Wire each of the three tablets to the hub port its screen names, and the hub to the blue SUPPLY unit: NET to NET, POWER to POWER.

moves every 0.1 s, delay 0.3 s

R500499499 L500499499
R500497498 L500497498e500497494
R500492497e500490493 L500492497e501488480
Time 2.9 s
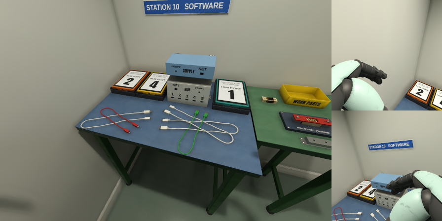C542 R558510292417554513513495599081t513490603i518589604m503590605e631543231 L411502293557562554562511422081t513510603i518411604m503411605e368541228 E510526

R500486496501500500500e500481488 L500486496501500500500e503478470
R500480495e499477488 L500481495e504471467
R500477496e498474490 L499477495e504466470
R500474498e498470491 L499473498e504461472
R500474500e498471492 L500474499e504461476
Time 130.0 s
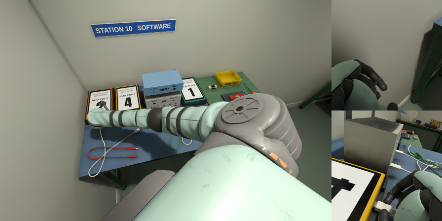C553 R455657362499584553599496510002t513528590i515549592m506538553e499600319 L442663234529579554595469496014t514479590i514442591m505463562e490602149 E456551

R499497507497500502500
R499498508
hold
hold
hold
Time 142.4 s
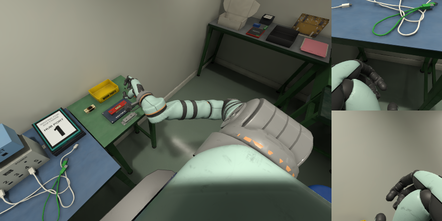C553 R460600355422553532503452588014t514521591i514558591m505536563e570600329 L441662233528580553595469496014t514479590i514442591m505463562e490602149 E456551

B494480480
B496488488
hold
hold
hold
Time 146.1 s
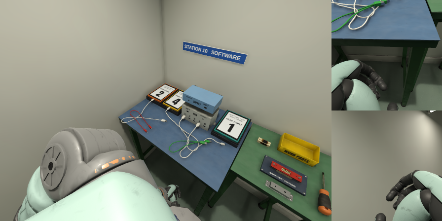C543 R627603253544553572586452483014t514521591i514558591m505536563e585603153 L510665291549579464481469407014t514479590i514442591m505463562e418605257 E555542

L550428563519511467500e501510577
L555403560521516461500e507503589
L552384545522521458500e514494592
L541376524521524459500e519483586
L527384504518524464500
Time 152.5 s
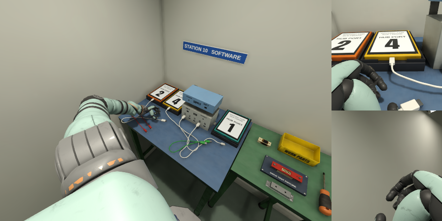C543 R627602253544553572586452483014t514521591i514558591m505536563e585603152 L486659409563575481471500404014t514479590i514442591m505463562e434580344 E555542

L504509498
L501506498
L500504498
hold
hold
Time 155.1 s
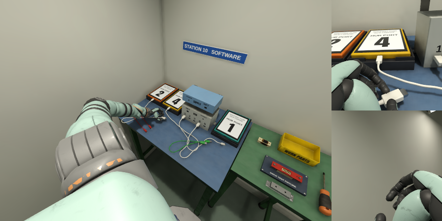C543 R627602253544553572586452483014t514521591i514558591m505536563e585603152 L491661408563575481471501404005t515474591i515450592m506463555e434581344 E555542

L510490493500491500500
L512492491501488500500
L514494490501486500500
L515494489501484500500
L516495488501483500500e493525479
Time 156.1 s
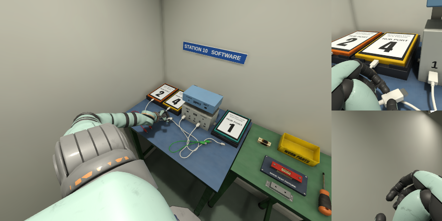C543 R627603253544553572586452483014t514521591i514558591m505536563e585603152 L503657401565576510513502401006t515474591i515450592m506462553e427595330 E555542

L518500491501483500500
L519500492501483500500
L519500493500483501500e536525487
L519500494500483501500e538521489
L518501496501484501500e540518489
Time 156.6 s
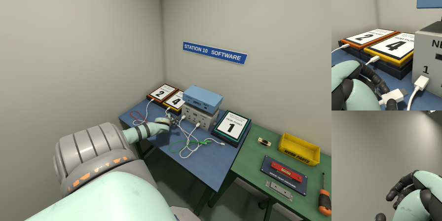C543 R627603253544553572586452483014t514521591i514558591m505536563e585603152 L512657398559576529541503409006t515474591i515450592m506462553e437610321 E555542

L517502498501485501500e540513492
L516502500500488501500
L515502502500491500500
L513502506500495500500
L511502508
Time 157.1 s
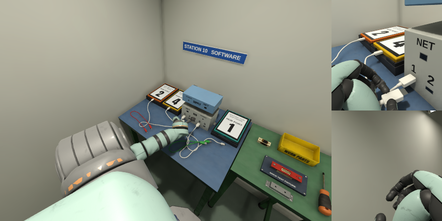C543 R627603253544553572586452483014t514521591i514558591m505536563e585603152 L522659396546576546567504426006t515474591i515450592m506462553e457621315 E555542

hold
L501499501
hold
hold
hold
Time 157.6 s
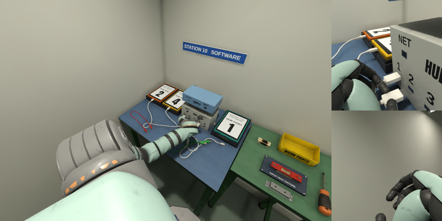C543 R627603253544553572586452483014t514521591i514558591m505536563e584603152 L528661399541577549573504432006t515474591i515450592m506462553e468622316 E555542

hold
hold
L498499500
hold
hold
hold
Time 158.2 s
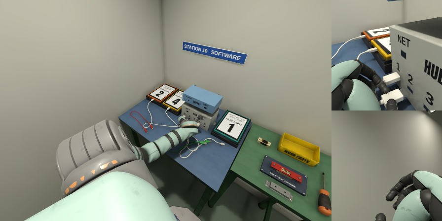C543 R627603253544553572586452483014t514521591i514558591m505536563e585603152 L528661399541577549573504432006t515474591i515450592m506462553e468622316 E555542

L501498501
L503498503
L503498503
L501498502
L501499501
L501499502
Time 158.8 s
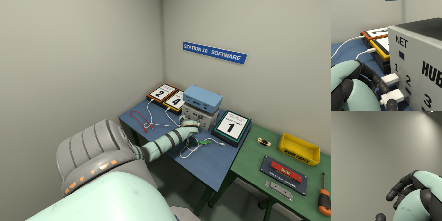C543 R627603253544553572586452483014t514521591i514558591m505536563e585603152 L529661400541577549573504432005t515474591i515450592m506462553e470621317 E555542

hold
hold
hold
hold
L500499501t503475483i506523481
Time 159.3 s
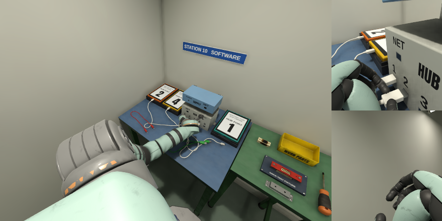C543 R627603253544553572586452483014t514521591i514558591m505536563e585603152 L529660401541577549573504432006t515474591i515450592m506462553e470621318 E555542

L501499502t503473481i506524479
L502499503t503472480i507525478
L502499504
L503499504
L504500505i507526477
L505500506
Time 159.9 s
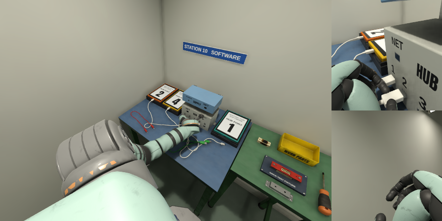C543 R627603253544553572586452483014t514521591i514558591m505536563e585603153 L530660402541577549573505432005t514474591i515450592m506462553e471621319 E555542

L506500506
hold
L503500503
hold
hold
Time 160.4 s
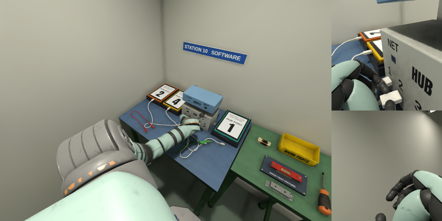C543 R627603253544553572586452483014t514521591i514558591m505536563e585603153 L531660403541577549573505432005t512473591i515450592m506462553e473620320 E555542

L502501501t503484491i503516490
L501501500t500501500i500501500
Li500499500
Lt499502500i499498500
Lt500503500i499497500
L499500499t500503500i499497500
L496501496499499499500t501504500i499494500m500501503
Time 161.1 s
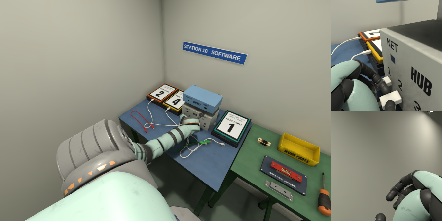C543 R627603253544553572586452483014t514521591i514558591m505536563e585603152 L531660403541576549573504432006t512474591i515449592m506462553e473620319 E555542

L492501493497497499500t501502500i499494500m500500505e495502497
L491501491496497499500t501501500i499494501m500500505
L491502491496497499500t501500500m500500505
L494502494m500501504
L498501498i500501500m500501504
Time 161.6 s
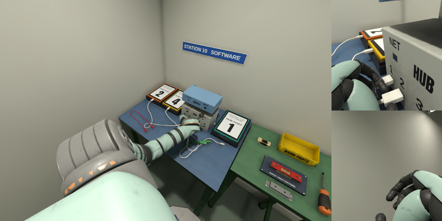C543 R627603253544553572586452483014t514521591i514558591m505536563e584603152 L529660401541577549575502434013t513479591i514444591m506463556e470621318 E555542

hold
Li500502499
Li500502499
Li500503499
Lt501498500
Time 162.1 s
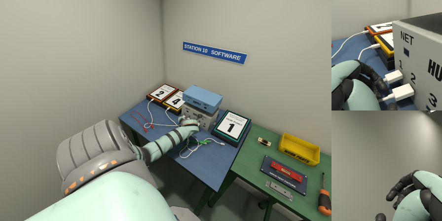C543 R627603253544553572586452483014t514521591i514558591m505536563e585603152 L527662399540578547576500435013t514479591i514442591m506464562e470622316 E555542

L499499500t501496500i501505500
L498499501
Lt500497499i500505500
Li500505500
Lt500498500i501505500
L500499500t500498500i501505500
L501498500t500497500i501505500
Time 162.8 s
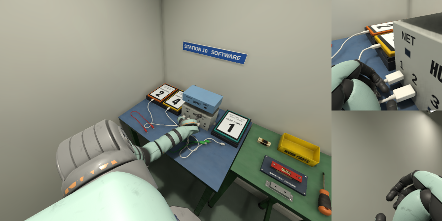C543 R627603253544553572586452483014t514521591i514558591m505536563e585603152 L527662399540578547576500435006t515474590i515448592m506464562e470622317 E555542

L502497500i500505500
L503497500t500497500i500505500
L503497501t501496500i500499500
L503498503500500500500i500499500
L504499504t501496498i501506497m500500499
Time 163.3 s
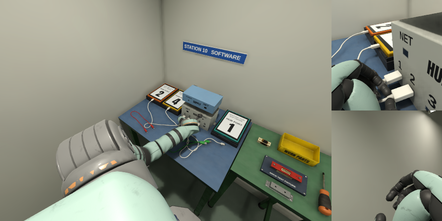C543 R627603253544553572586452483014t514521591i514558591m505536563e585603152 L528662400540579547576500435000t514471590i516455592m506464562e471622317 E555542

L505499504t502491495i502512494m500500497
L505499505t503487492i504516490
Lm500500497
Li503514491m500500497
hold
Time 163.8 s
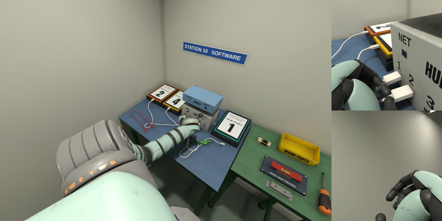C543 R627602253544553572586452483014t514521591i514558591m505536563e585603153 L529661401540579547576500436000t514469590i516455591m506464560e473621318 E555542

Lm500500497
hold
L503499502t502492495i502508495m499500500
L501499500t501502500i500496499m500501503
Lt500510501i498487500m500500506
Lt500512502i498485501
Lt500513503i498486502
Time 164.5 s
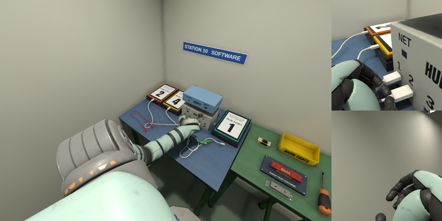C543 R627602253544553572586452483014t514521591i514558591m505536563e585603153 L529661400540578547576500435000t514469590i516455591m506464556e472621318 E555542

L499497499t501509501i499493501
L496492496t500502500m500500501
L493485494t500498499
L492478492i500502500
L491473490e491503494
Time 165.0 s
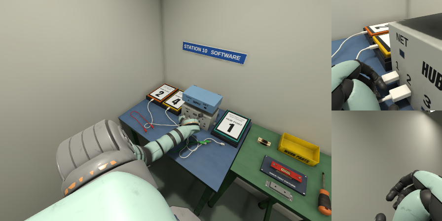C543 R627603253544553572586452483014t514521591i514558591m505536563e584603152 L528661399540579547576500435019t514483591i514439592m505464562e471622316 E555542

L492469490e493502495
L493468491i500501500e497502494
L495471493e500502496
L496477496e502501498
L498486498
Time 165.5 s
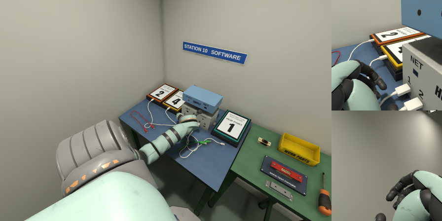C543 R627603253544553572586452483014t514521591i514558591m505536563e585603152 L524647395540579547576500435016t514480590i514441592m505464562e467623312 E555542

hold
L499499500
hold
hold
L502500498499502500500
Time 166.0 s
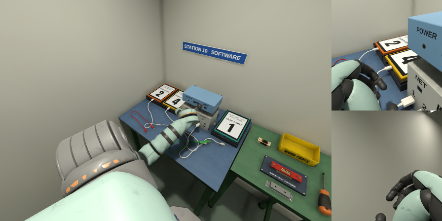C543 R627603253544553572586452483014t514521591i514558591m505536563e585603152 L523639393540579547576500435015t514480590i514441592m505464562e467624312 E555542

L509503496498506499500
L519506492496511498500
L530509486494518497500e502500500
L540510480492525495500e502501499
L547509472492530493500e501500500
L553506464493534490500e501500500
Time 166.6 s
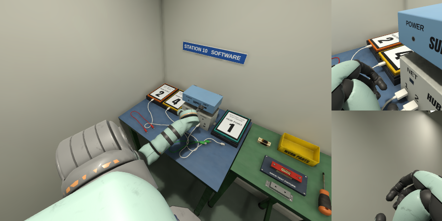C543 R627603253544553572586452483014t514521591i514558591m505536563e585603152 L528641391545580540570497429015t514480590i514441592m505464562e467623312 E555542

L557501457495538487500e501500501
L557494450498540483500e500500501
L555485446500539479500e500499501
L549475446503536474500e501499502
L542467449506531470500e500499502
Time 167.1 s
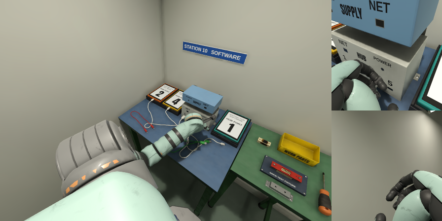C543 R627603253544553572586452483014t514521591i514558591m505536563e585603152 L556646373567574496517480404015t514480590i514441592m505464562e468624312 E555542

L533461457508522468500e500499502
L524457469509513466500e500499503
L515458484509503467500e500499504
L507462500508493472500e500498504
L500470514506484478500e500497505
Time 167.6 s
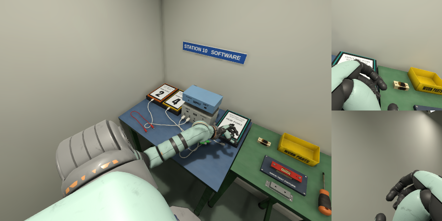C543 R627603253544553572586452483014t514521591i514558591m505536563e585603152 L582631344580540456452499412015t514480590i514441592m505464562e469624312 E555542

L495481524503478485500e499497506
L491493530501474494500e499497507
L488508534498473504500e499498506
L486521531495474511500
L484532525492477517500
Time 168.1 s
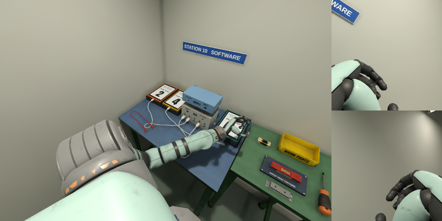C543 R627603253544553572586452483014t514521591i514558591m505536563e585603152 L586613349598504480479531407015t514480590i514441592m505464562e469623315 E555542

L483540518490482522500e499498504
L483543509489487525500e500498503
L483542501488491525500e500498503
L483539495488495524500e500498503
L484535491489499522500e500499503
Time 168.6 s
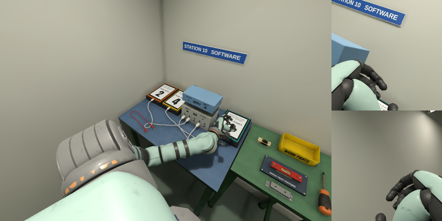C543 R627603253544553572586452483014t514521591i514558591m505536563e585603152 L577631364593533518512518402015t514480590i514441592m505464562e468622316 E555542

L487528489490501519500e500499503
L489521489492501515500e501499503
L492513492494501510500e501499502
L496506495497501505500
L498501498
